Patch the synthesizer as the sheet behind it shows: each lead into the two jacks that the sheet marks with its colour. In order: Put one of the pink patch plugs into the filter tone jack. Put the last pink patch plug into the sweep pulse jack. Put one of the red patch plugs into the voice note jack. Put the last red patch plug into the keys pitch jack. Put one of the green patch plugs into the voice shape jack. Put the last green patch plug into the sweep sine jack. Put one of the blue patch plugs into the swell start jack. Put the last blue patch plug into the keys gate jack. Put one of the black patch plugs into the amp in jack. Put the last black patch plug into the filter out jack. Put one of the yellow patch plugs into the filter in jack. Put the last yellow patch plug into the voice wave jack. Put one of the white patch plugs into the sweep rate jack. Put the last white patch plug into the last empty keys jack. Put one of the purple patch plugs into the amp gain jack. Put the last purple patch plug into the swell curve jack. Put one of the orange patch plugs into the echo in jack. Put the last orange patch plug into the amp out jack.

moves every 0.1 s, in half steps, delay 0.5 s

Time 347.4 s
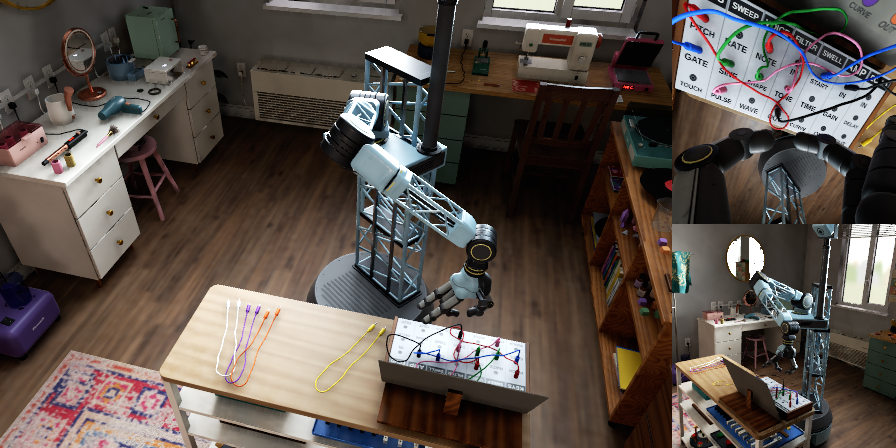C539 R586809521494600495400493495022t500476658i530625657m500522660r470625657e498684566

R371502538503554501500
R372504535504554501500
R386520530504556499500
R403544526504556499500
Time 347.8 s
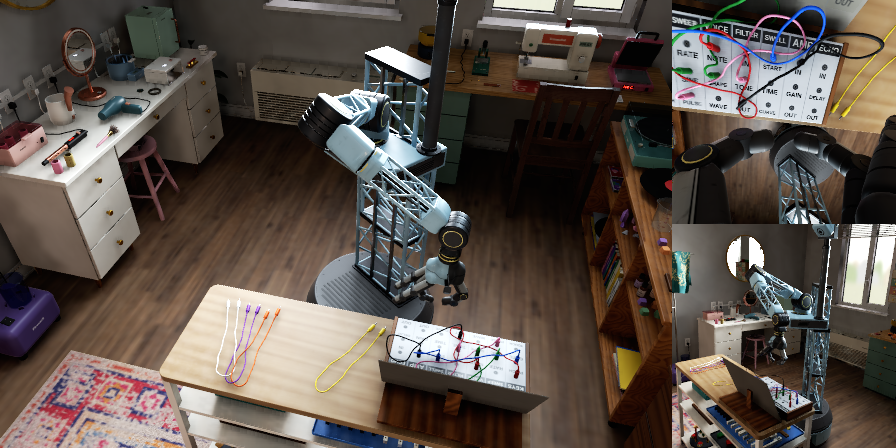C539 R566805526493600498403494522022t500476658i530625657m500522660r470625657e486676572

R430580519502554499500
R452606513502552499500
R465614510502550499500
R473602508502544499500
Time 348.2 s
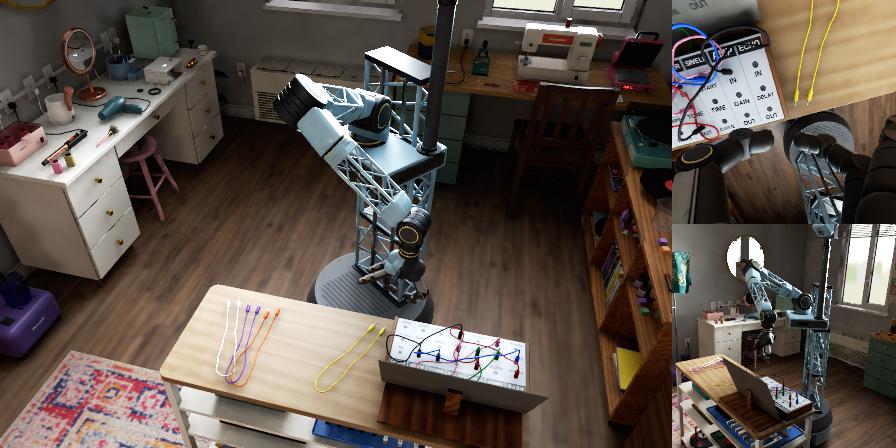C539 R536807535495600502423494563023t500476658i530625657m500522660r470625657e465667586

R482570504500530500500
R491536503498516501500
R496512501
hold
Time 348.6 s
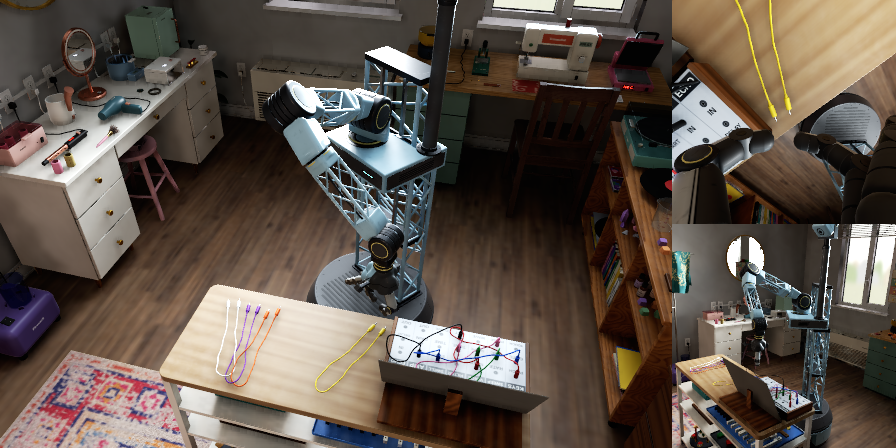C539 R525824538497600505449494586023t500476658i530625657m500522660r470625657e461673586

R500500500
hold
hold
hold
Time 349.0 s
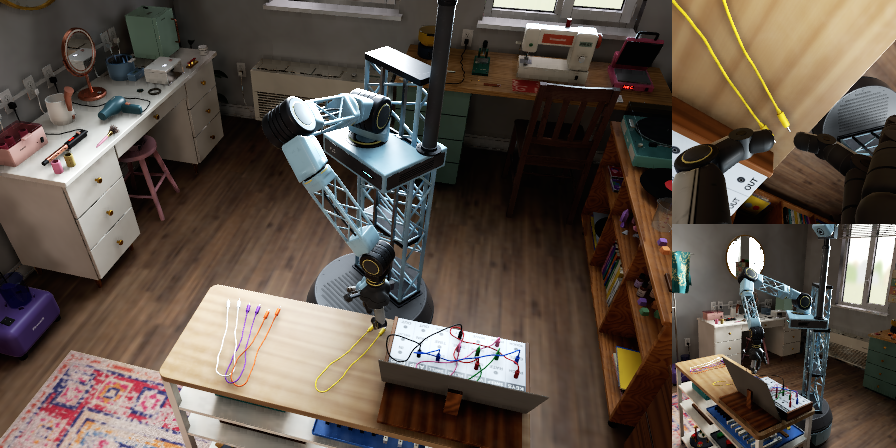C539 R521837539498600506468493594023t500476658i530625657m500522660r470625657e460682581

R500506500
R500516500
R499534503
R499546503
R499548503
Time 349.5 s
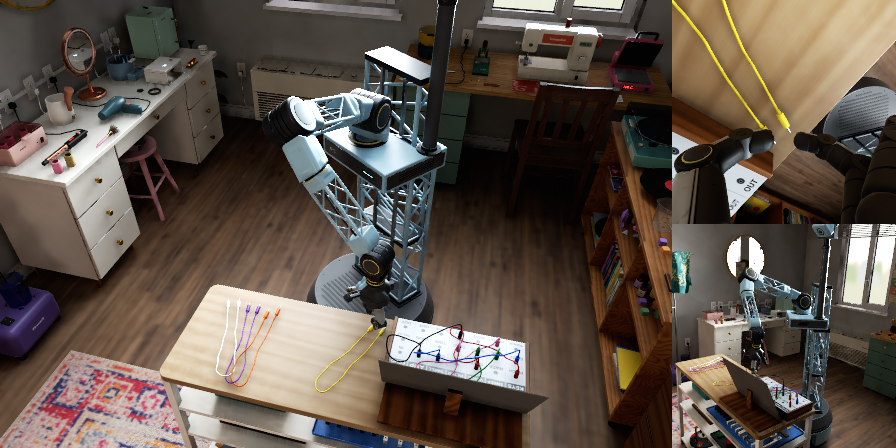C539 R521837539498600506467494594023t500476658i530625657m500522660r470625657e460682581

R499542503500502500500
R501532504
R500522500
R500514500
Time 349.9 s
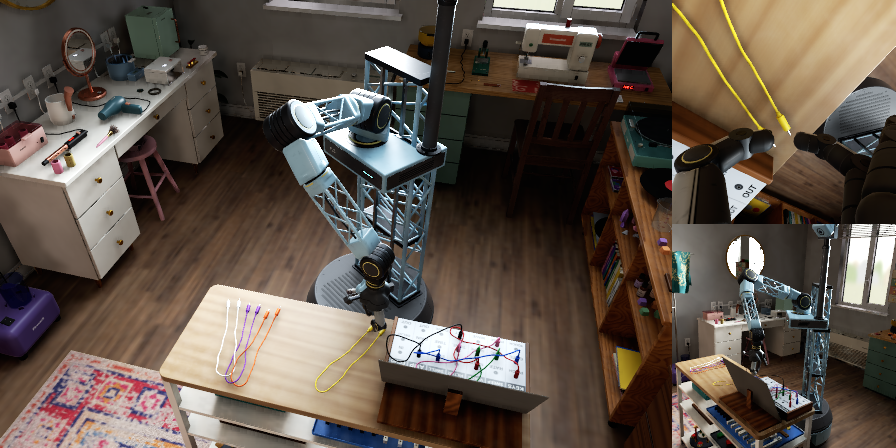C539 R521841539498600506467494594023t500476658i530625657m500522660r470625657e461685580

R498508501
hold
R500500500
Rt500502500m500498500
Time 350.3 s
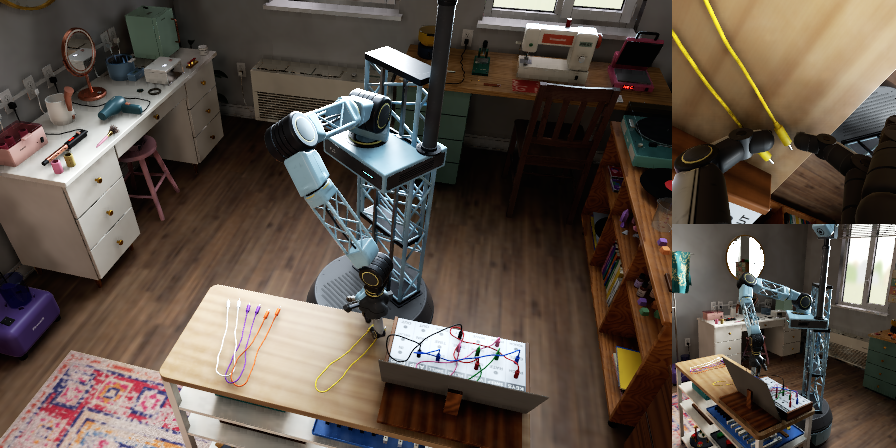C539 R521850540498600506468493594023t500476658i530625657m500522660r470625657e462692577

Rt500505500m500495500
Rm500495500
Rt500504500m500495500
Rt500503500m500495500
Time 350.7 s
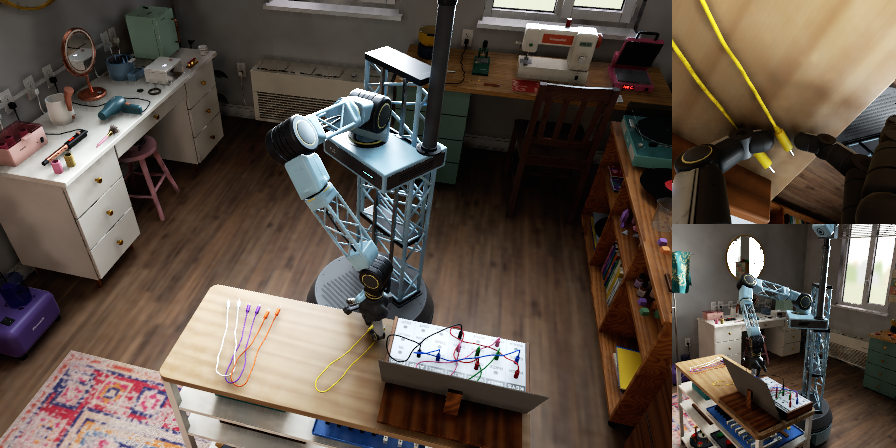C539 R521852540498600506468494594022t500476658i530625657m500522660r470625657e462693576

Rt500503500m500495500
Rt500499500m500499500
Rt500503498i500498501m500494497r500497503
Rt500506496i500495505m500489494r500493506
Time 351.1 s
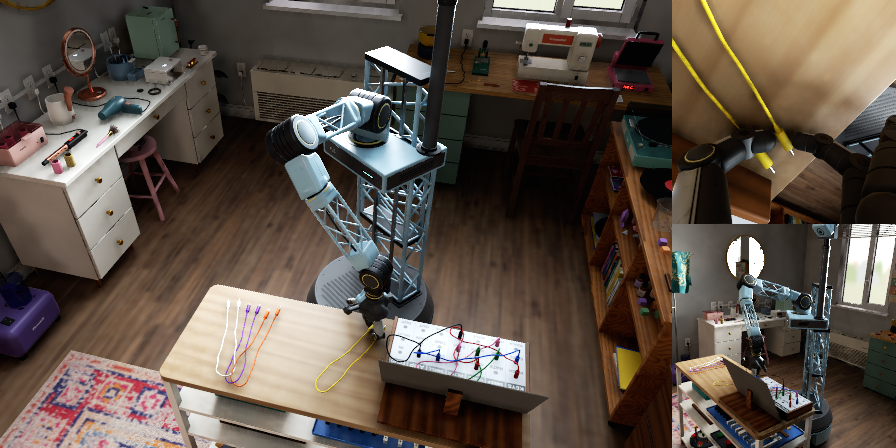C539 R521852539498600506468494595016t500479658i530625657m500518660r470625657e462693576

Rt500508496i500493506m500487493r500493506
Ri500492506m500490495r500492506
R500492500t500507497i500492506m500490494r500492506
R500480500t500508497i500492506m500489494r500492506
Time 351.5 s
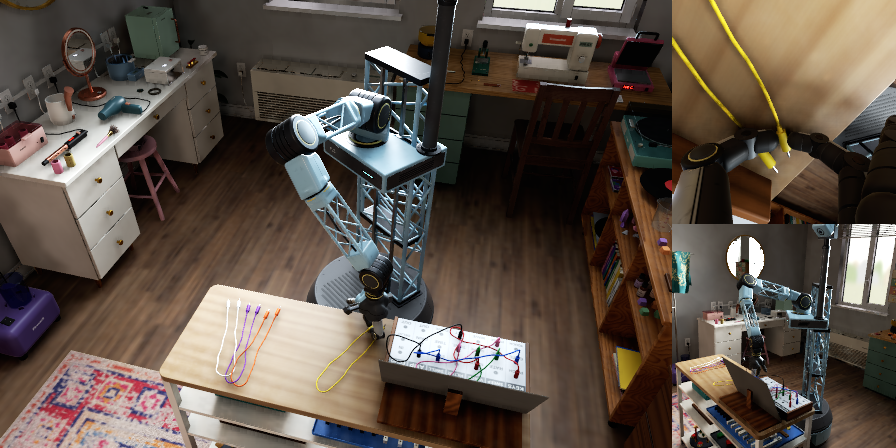C539 R521852539498600506468494595009t500481658i530625657m500514660r470625657e462693576

R499460503i500492505m500488494r500492505
R499448503i500492505r500492505
R500454500i500492505r500493504
R502472499i500492505r500492504
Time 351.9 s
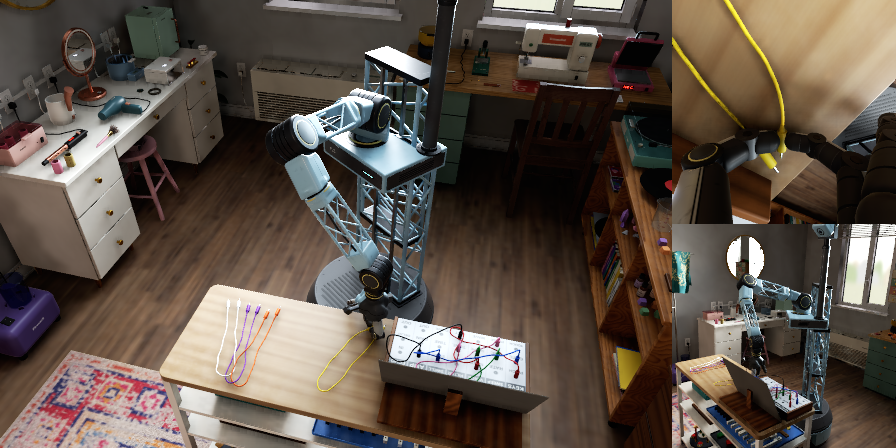C539 R521852539498600506468494595004t500483657i530616664m500511659r470616664e462693576

R500488500
Rr500494503
Ri500499500r500494503
hold
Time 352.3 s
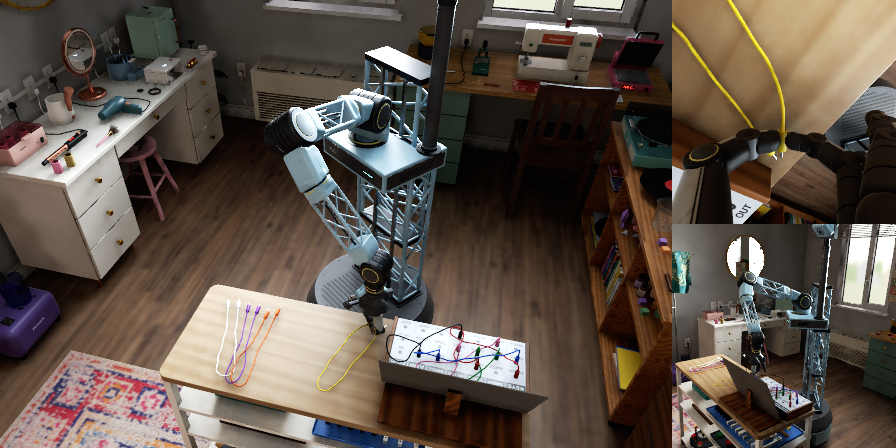C539 R521843540498600506468494595004t500484657i530606671m500511660r470606671e461686579

R500498500t500509495m500485491r500498501
R499490498t500512493i500499500m500481487r500502499
R497476497i500499500m500480487r500503498
R496444495t500514492i500500499m500478486r500503498
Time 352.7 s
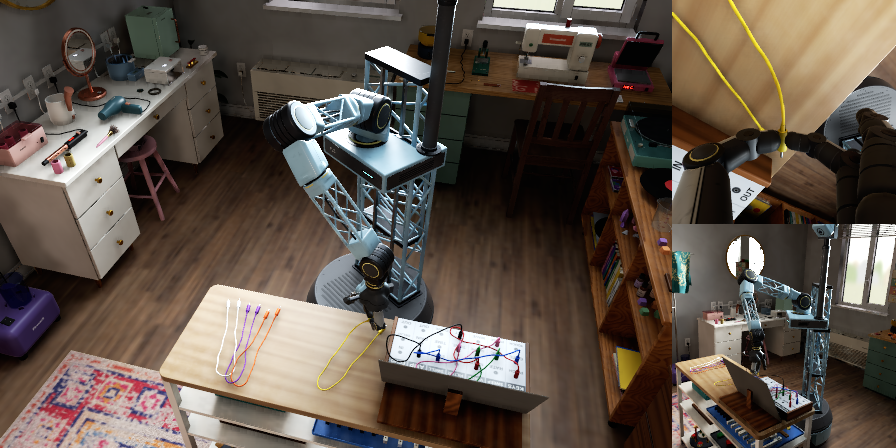C539 R521841540498600506468494595004t500484657i530600675m500511660r470599674e461685580

R495412491i500501499
R492390490t500515492m500477485
R490382489
R491378486t500515491i500500501m500476483
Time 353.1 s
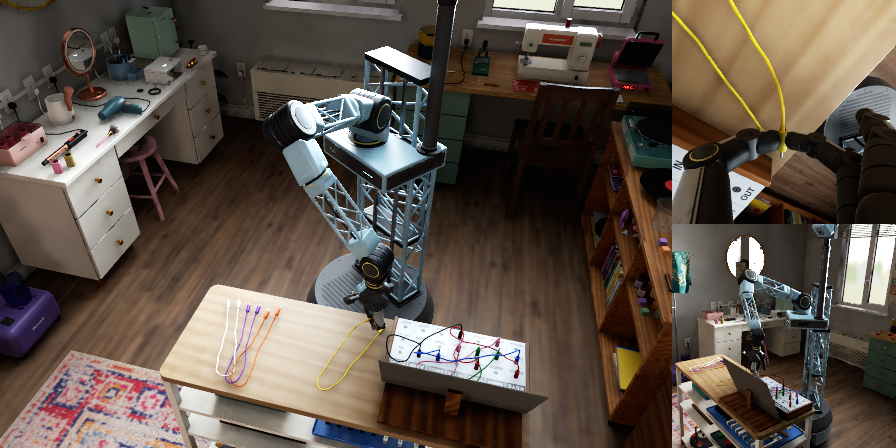C539 R521840539498600506468494595004t500484657i530599674m500511660r470596676e461684580

R491376486t500515490i500499501m500475482r500499501
R491376486
R491378486500500500500t500516490i500497501m500473481r500498501
R491378486
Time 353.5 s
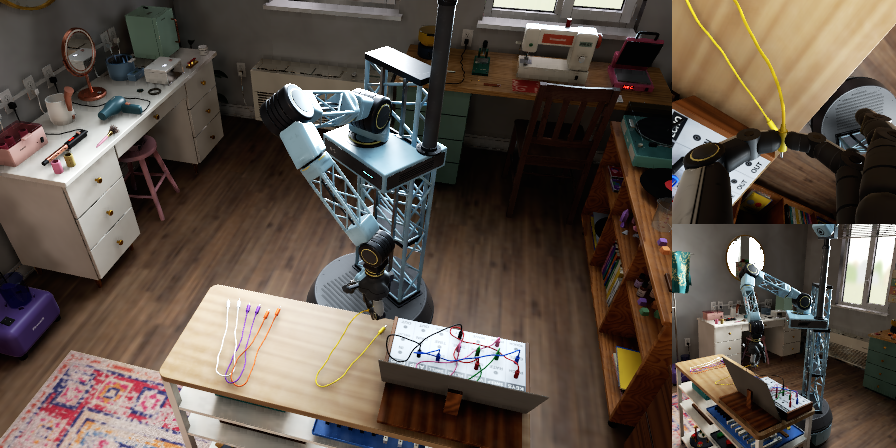C539 R520824538498600506468494595003t500484658i530599674m500511660r470599674e459673587

R491376486497500499500t500516489i500498501m500473480r500497501
R491376486
R492376488
R494378489499500498500
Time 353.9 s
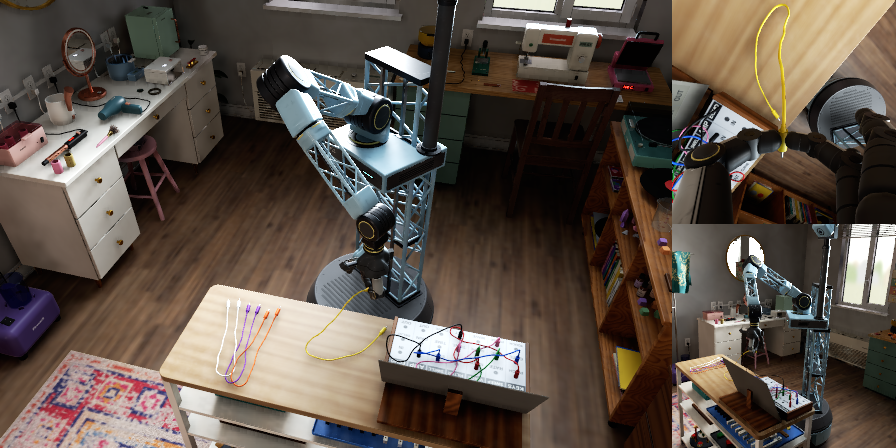C539 R518794535498600505468494595003t500485658i530598675m500511660r470598675e457655601

R495378491
R495376493497500499500
R495376493
R496376495
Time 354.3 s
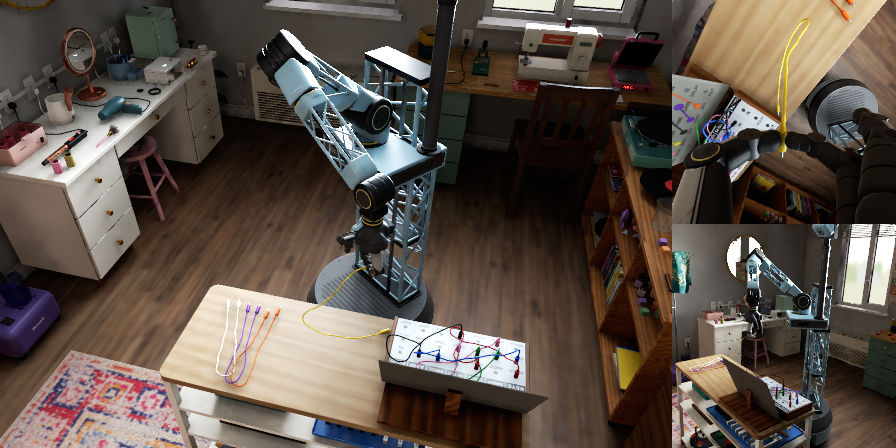C539 R516771532498600504468496595003t500485658i530596676m500511661r470595676e457645610

R496376495500500500500
R495376493497500499500
R495376493
R496384495
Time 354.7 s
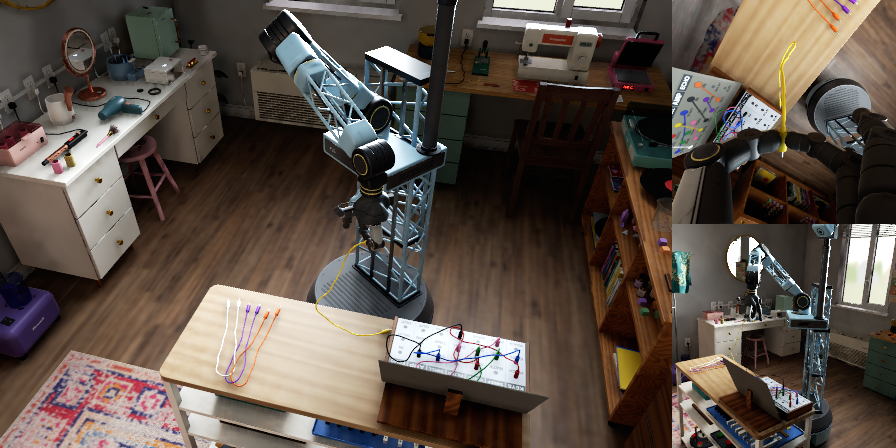C539 R515745530499600502468498595003t500485658i530596676m500511661r470595676e459635621

R498398494500500500500
R498430494
R497462497
R497486499
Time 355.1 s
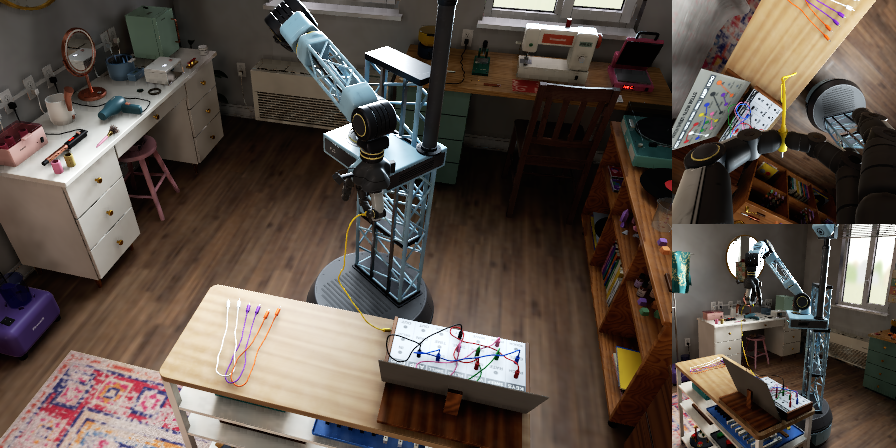C539 R514718529500600501467499595003t500485658i530596676m500511661r470595676e462628630

hold
hold
hold
hold
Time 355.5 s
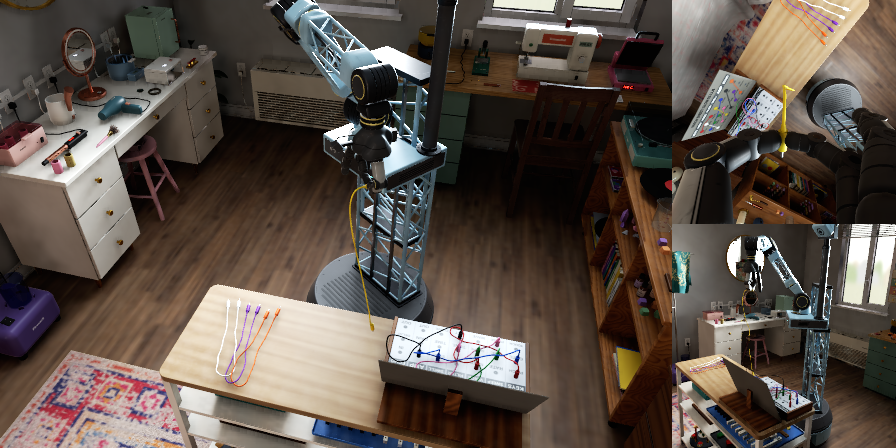C539 R514696528500600500467500595003t500485658i530596676m500511661r470595676e466624633

hold
R500500500
hold
hold
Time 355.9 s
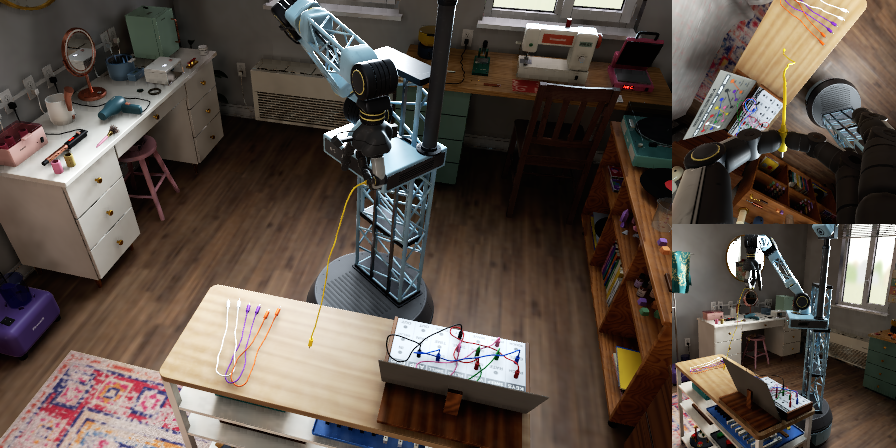C539 R514695528500600500467500595003t500485658i530596676m500511661r470595676e466624633

hold
hold
hold
hold
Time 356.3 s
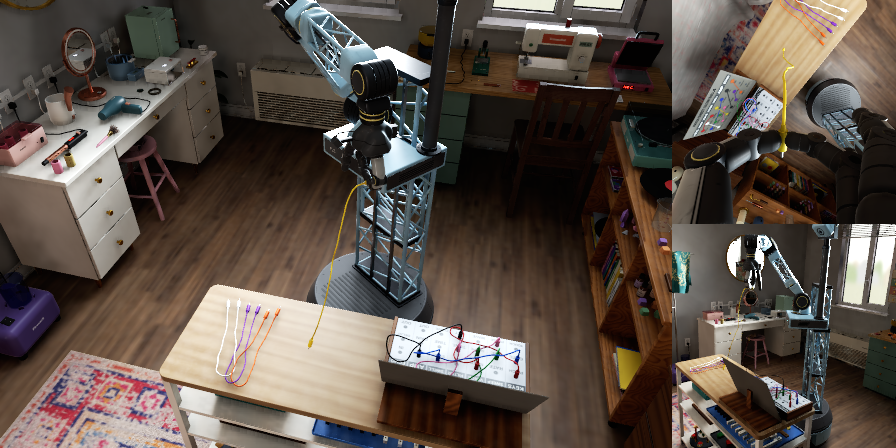C539 R513695528500600500468500595003t500485658i530596676m500511661r470595676e466624633

hold
hold
hold
hold
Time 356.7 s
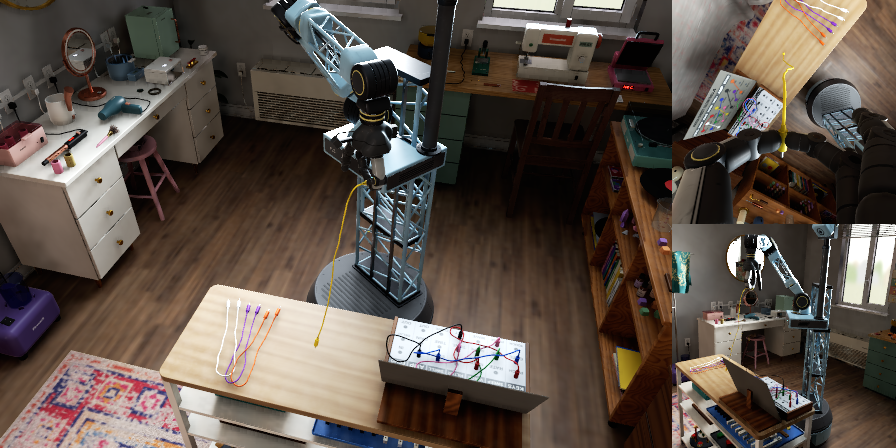C539 R513695528500600500468500595003t500485658i530596676m500511661r470595676e466624633

hold
hold
hold
hold
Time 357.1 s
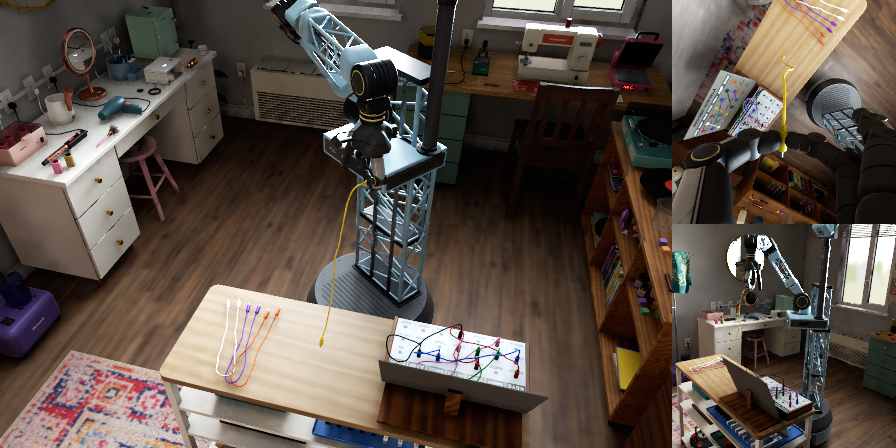C539 R513695528500600500468500595003t500485658i530596676m500511661r470595676e466624633

hold
hold
hold
hold
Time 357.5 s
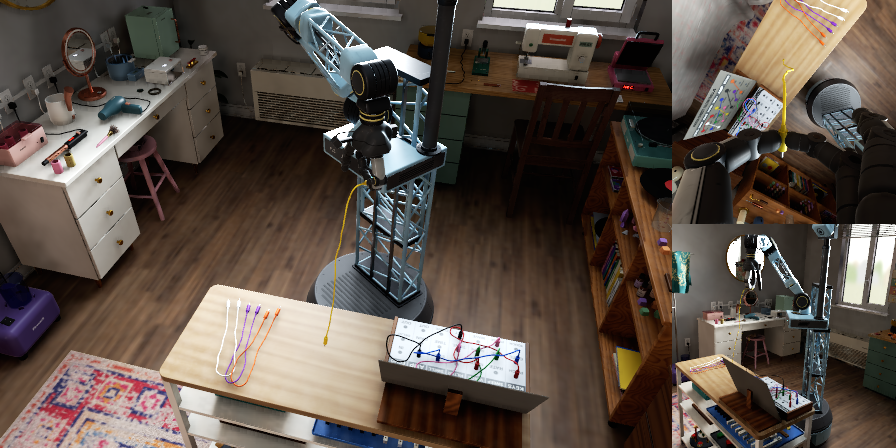C539 R513695528500600500468500595003t500485658i530596676m500511661r470595676e466624633

hold
hold
hold
hold
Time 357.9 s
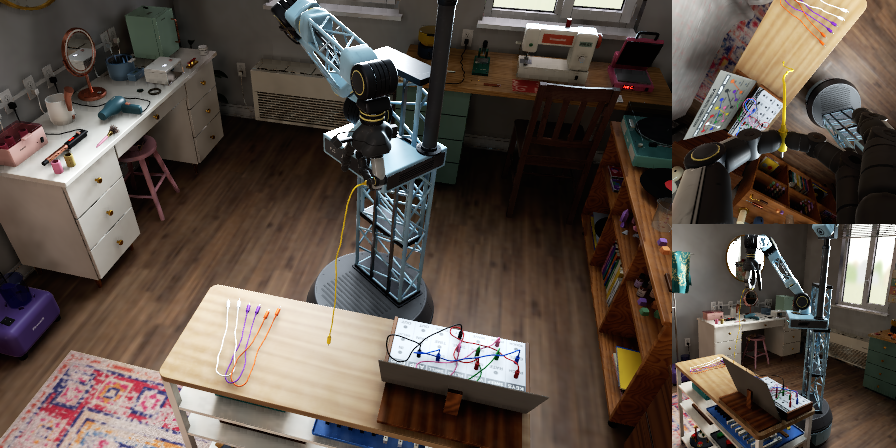C539 R513695528500600500468500595003t500485658i530596676m500511661r470595676e466624633

hold
hold
hold
hold
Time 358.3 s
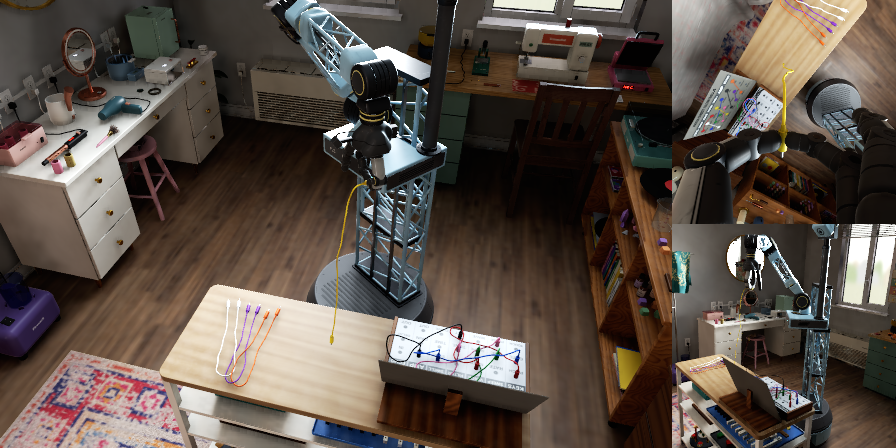C539 R513695528500600500468500595003t500485658i530596676m500511661r470595676e466624633

hold
hold
hold
hold
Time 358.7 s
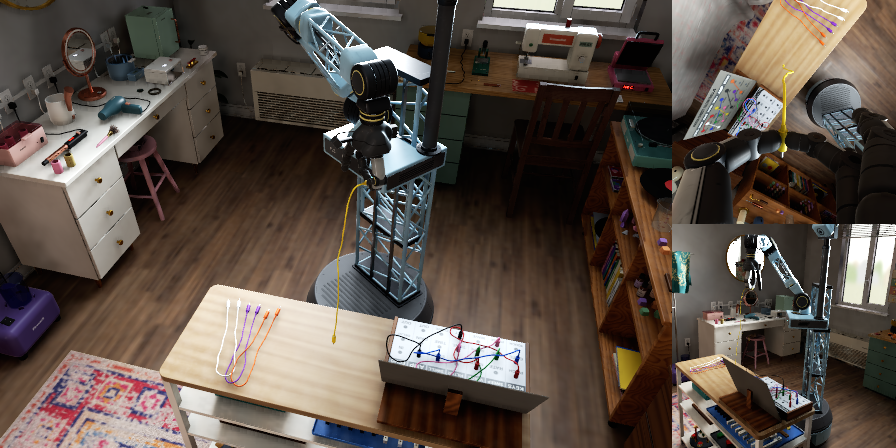C539 R513695528500600500468500595003t500485658i530596676m500511661r470595676e466624633

hold
hold
hold
hold
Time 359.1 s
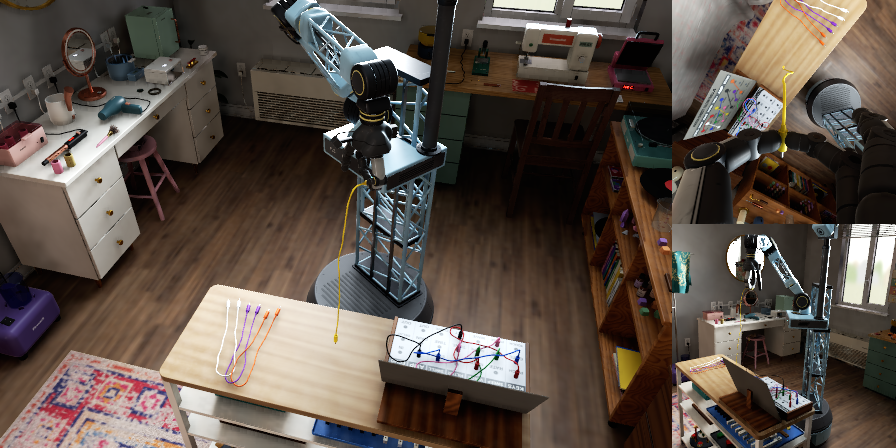C539 R513695528500600500468500595003t500485658i530596676m500511661r470595676e466624633

hold
hold
hold
hold
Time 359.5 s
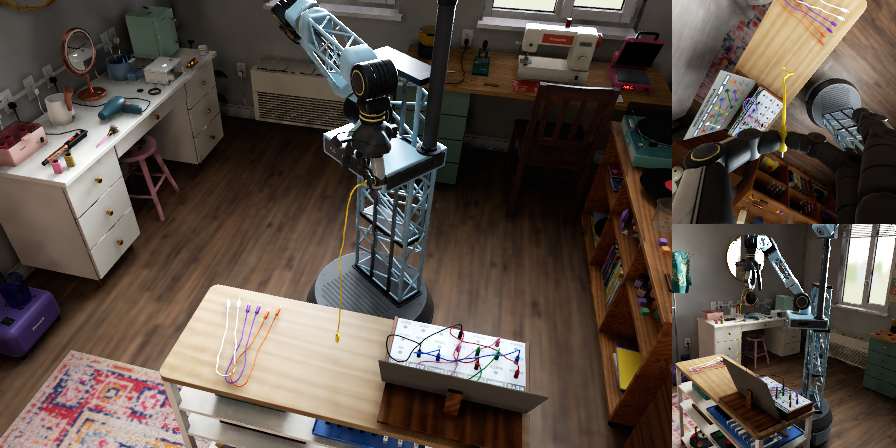C539 R513695528500600500468500595003t500485658i530596676m500511661r470595676e466624633

hold
hold
hold
hold
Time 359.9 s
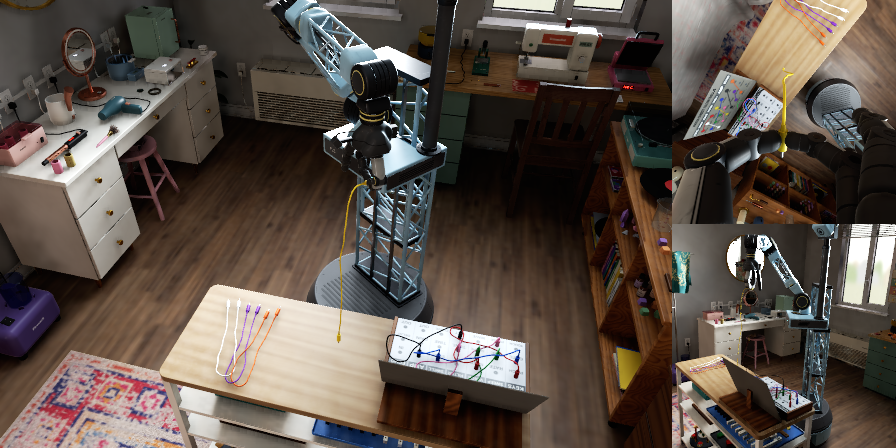C539 R513695528500600500468500595003t500485658i530596676m500511661r470595676e466624633

hold
hold
hold
hold
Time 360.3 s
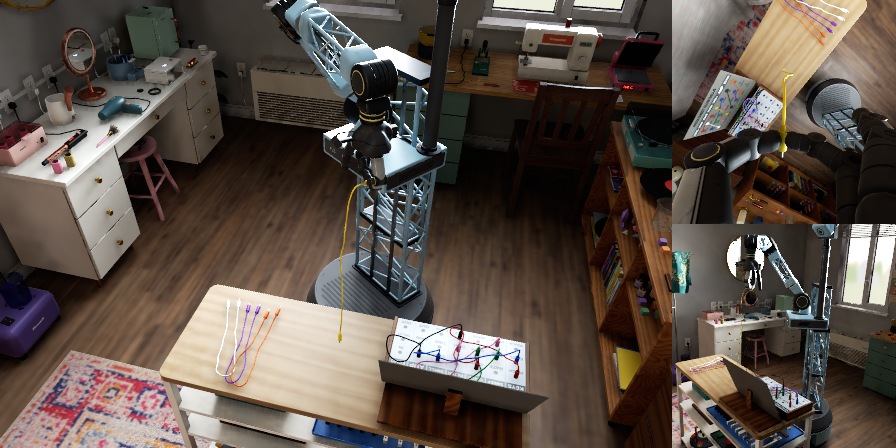C539 R513695528500600500468500595003t500485658i530596676m500511661r470595676e466624633

hold
hold
hold
hold
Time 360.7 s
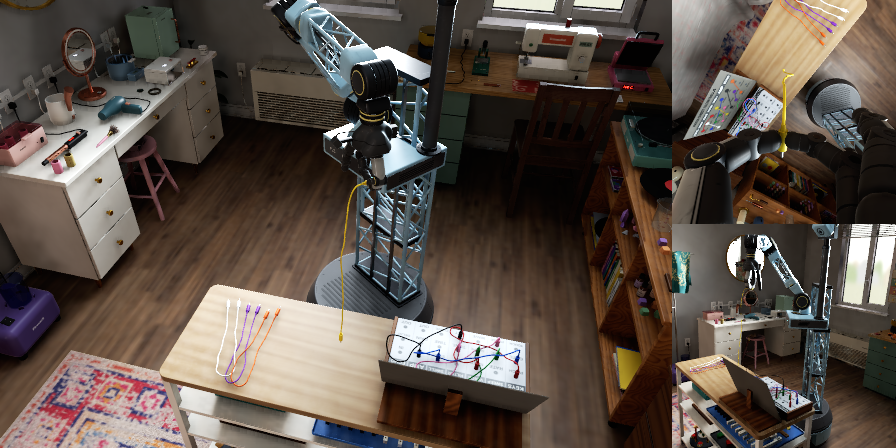C539 R513695528500600500468500595003t500485658i530596676m500511661r470595676e466624633

hold
hold
hold
hold
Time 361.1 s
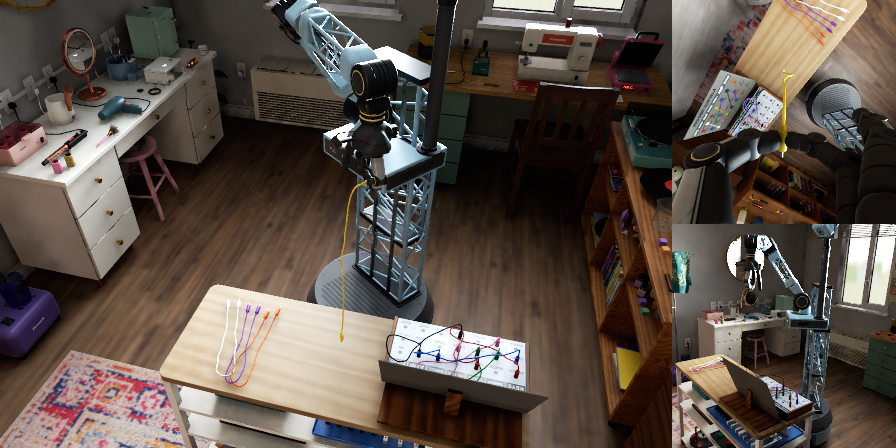C539 R513695528500600500468500595003t500485658i530596676m500511661r470595676e466624633

hold
hold
hold
hold
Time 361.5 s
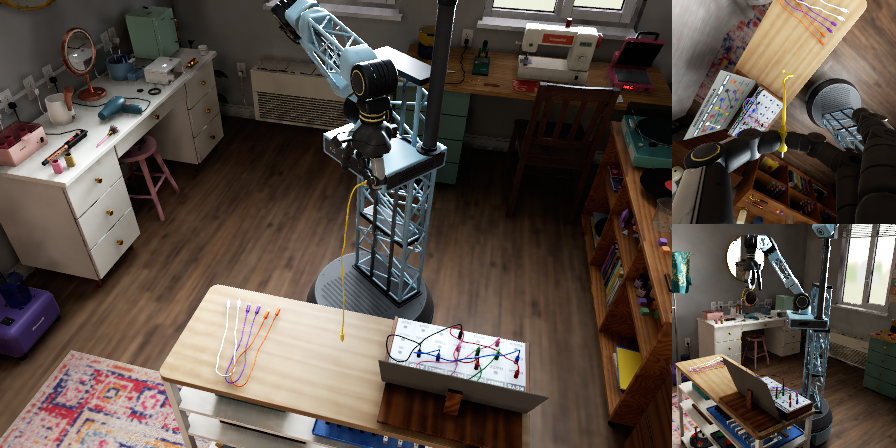C539 R513695528500600500468500595003t500485658i530596676m500511661r470595676e466624633

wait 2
R498500501
R494498500
R486498497
R481498494
R475498494
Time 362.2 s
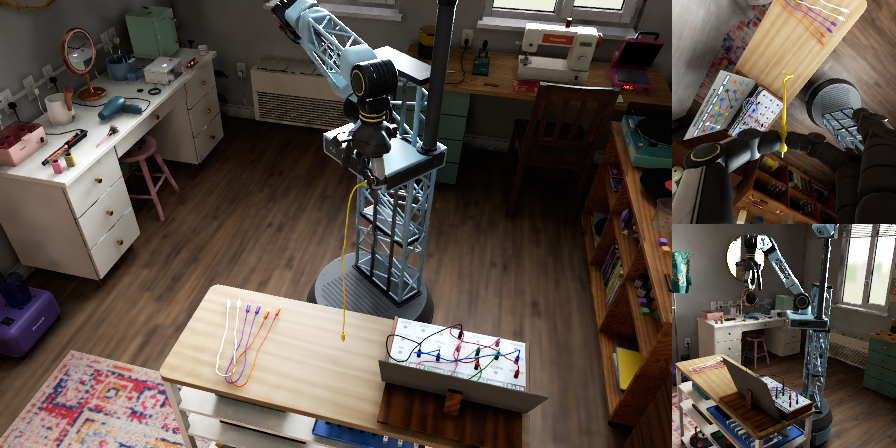C539 R513695528500600500468500595003t500485658i530596676m500511661r470595676e466624633

R472496493498500501500
R472496493
R472498493
R474498492
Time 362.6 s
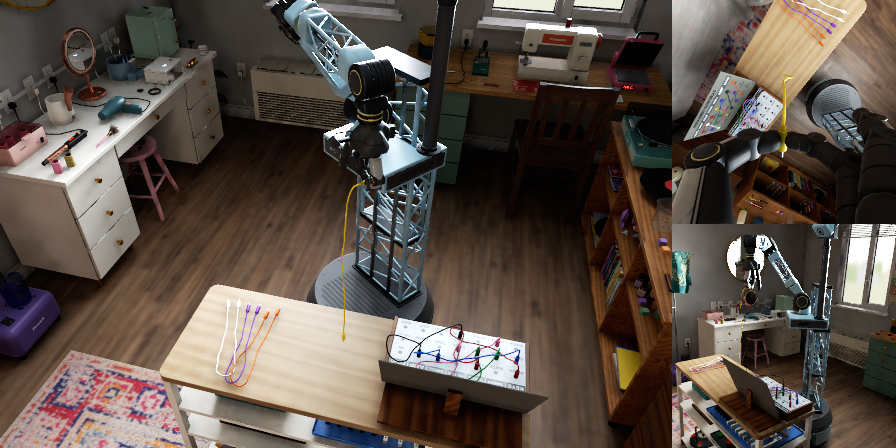C539 R512695528500600500468500595003t500485658i530596676m500511661r470595676e466624633

R472496493
R472496493
R472496493
R472498493
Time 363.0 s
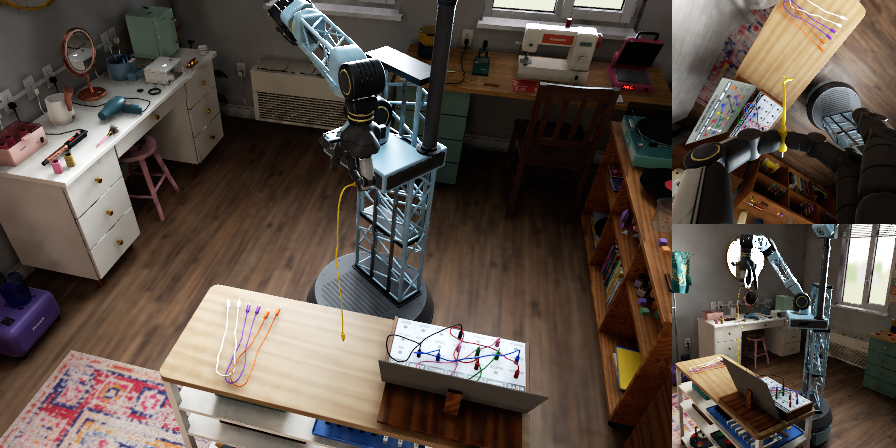C539 R505695526500600500468500595003t500485658i530596676m500511661r470595676e463625634

R475498494
R475506494
R476522494
R483548495
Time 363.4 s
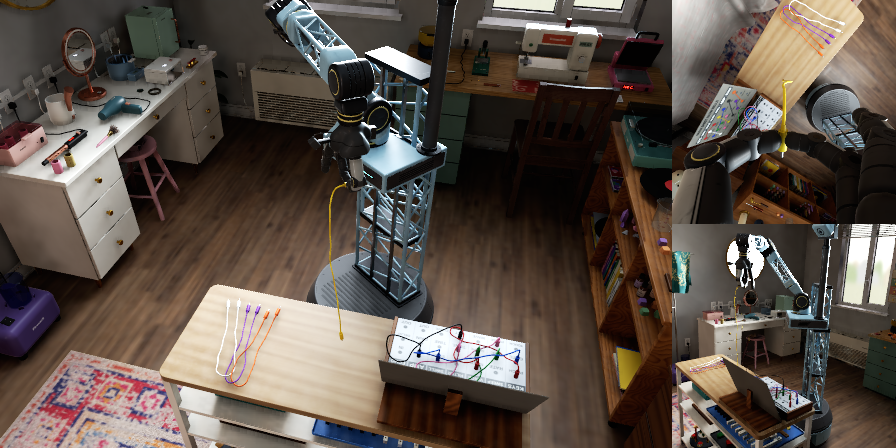C539 R500694524500600500468500595003t500485658i530596676m500511661r470595676e462626634

R496574499
R514602503500498500500
R531620508500494500500t500516490i500499500m500473479
R544626510500484500500
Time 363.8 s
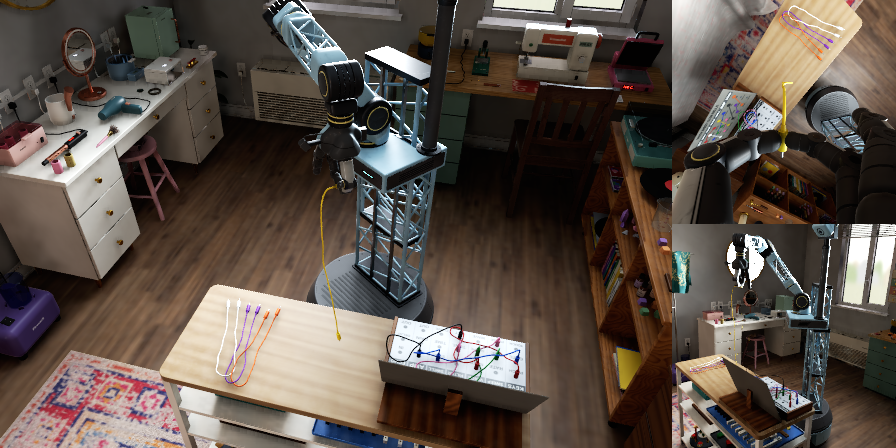C539 R494695523500600500468500595003t500485658i530596676m500511661r470595676e460627633

R552622513499474498500
R554618515499468498500
R552618513498466501500
R553620513498464501500
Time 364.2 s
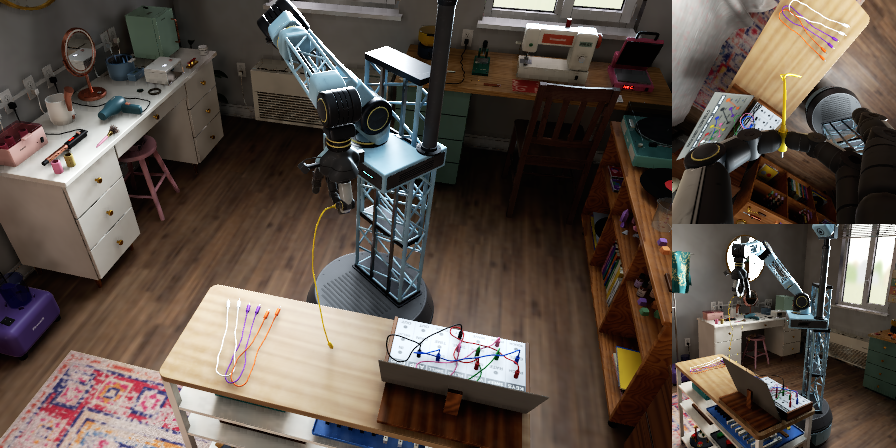C539 R495713523500600500466500594003t500485658i530596676m500511661r470595676e456631631

R556620514499464498500
R556618514499464498500
R551610512500466500500
R532568508500478500500
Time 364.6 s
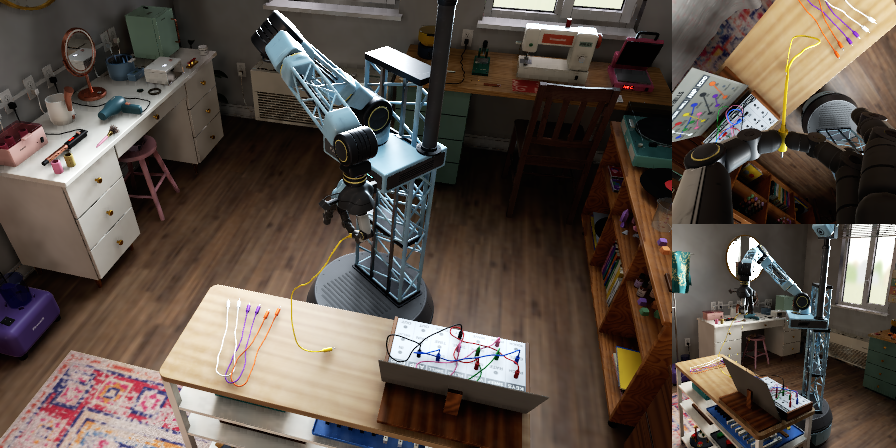C539 R507743526500600500446500584003t500485658i530594676m500511660r470595676e451641621

R510522505
hold
hold
hold
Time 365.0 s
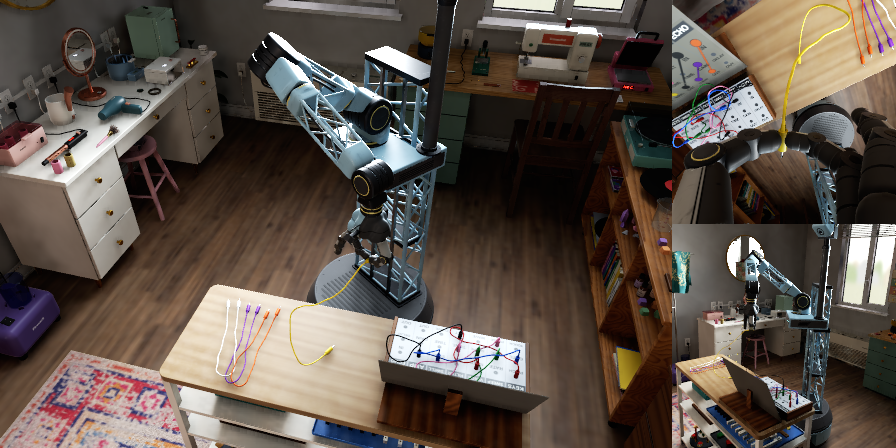C539 R519768528500600500426500567003t500485658i530595676m500511660r470595676e450653609

R523550505500486500500
R545600512498470501500
R555624512500464500500
R555618512500464500500
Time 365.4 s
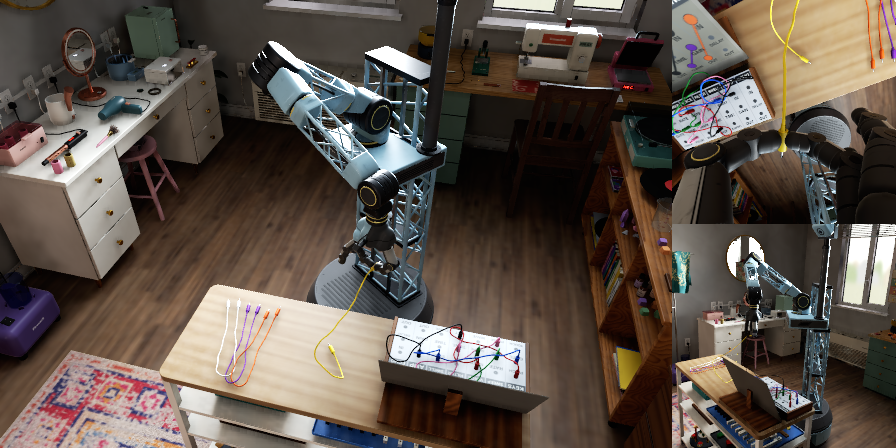C539 R520771529500600500423500564003t500485658i530595676m500511660r470595676e450654607

R552610513498464501500
R546598511497464499500
R536568506494464500500e514548463
R523538505486464503500
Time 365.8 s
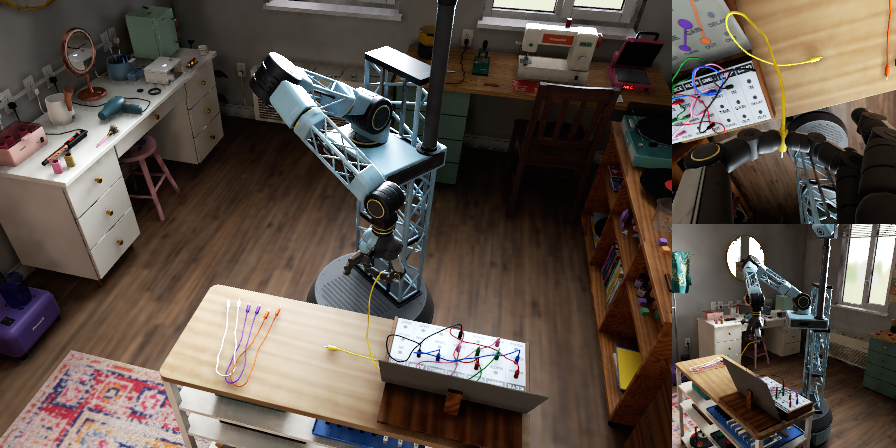C539 R528788530500600500413500550003t500485658i530595676m500511660r470595676e452663598

R517518505472466504500
R514510503461468503500e520456510
R510504503460472501500e519454512
R506502504464478500500e504476511
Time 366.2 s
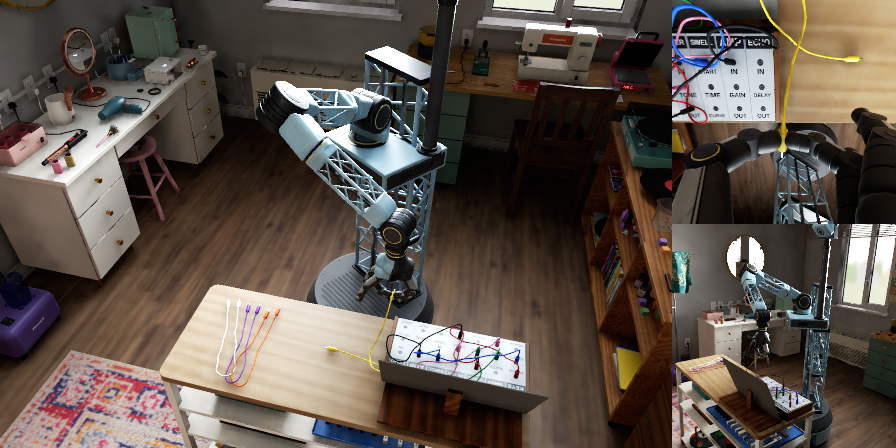C539 R537809532500600499403500525003t500485658i530595676m500511660r470595676e456677587

R506504504466480499500
R506504504465484498500
R506504504464488496500
R505506502464492496500
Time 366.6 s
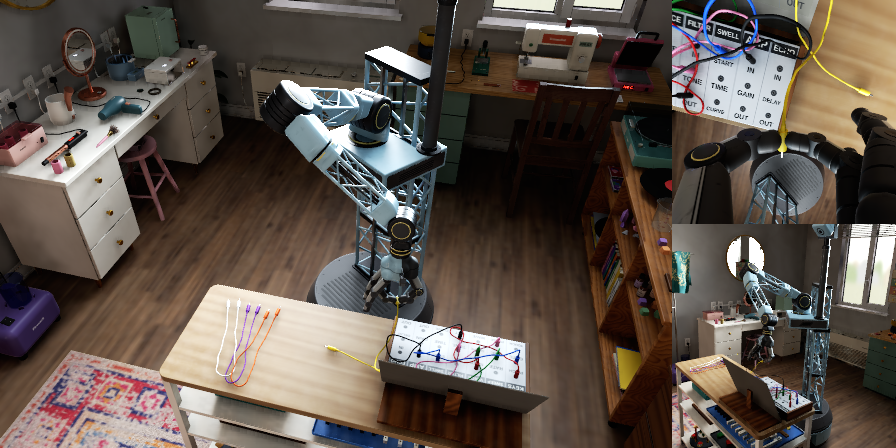C539 R540812532500597475400500501003t500485658i530595676m500511660r470595676e460671587

R504508501464494494500
R509508501461496493500
R507508502457500492500
R509508501455502493500
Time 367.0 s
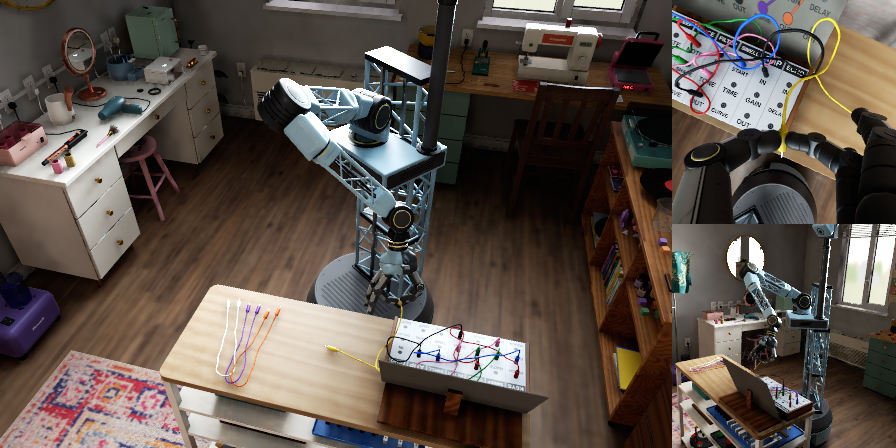C539 R542813533505589455401500489003t500485658i530595676m500511660r470595676e457672588

R508510499453502493500
R508512499450502492500
R509512501450502490500
R508512499450502492500
